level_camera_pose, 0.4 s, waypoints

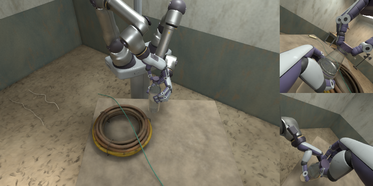R 79 608 732, -1 100 2, 100 1 -9, 24, tips 17 31 136, 24 72 138, 6 72 138, -13 68 134. L 70 713 720, -77 33 -54, -57 1 82, 43, tips 17 -18 136, 25 -76 138, 6 -78 138, -15 -82 133. Camera 842, 0 70 72, 100 0 0
R520652433499600502600501491024t500500500i500500500m500500500r500500500 L518678430423533446443501582043t500500500i500500500m500500500r500500500

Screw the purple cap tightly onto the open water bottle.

R517653432488599492579505439010t502518495i499489496m500493497 L518679430423533446443501582028t500468492i499518495m500511497r500505499
